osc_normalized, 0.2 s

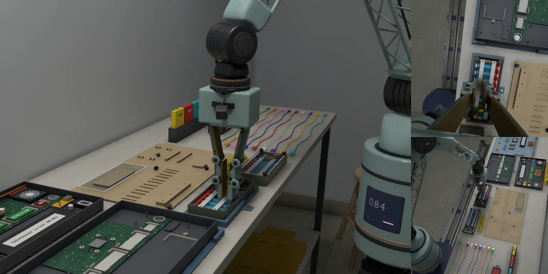R 697 -83 870, -1 0 -100, 46 -89 0, 10. Base. Camera 1403 696 1299, -61 -74 -28, -78 63 2

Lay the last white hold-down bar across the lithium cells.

[0.000, 0.000, 0.000, 0.000, 0.000, 0.000, 0.71, 0.000, 0.000, 0.000]
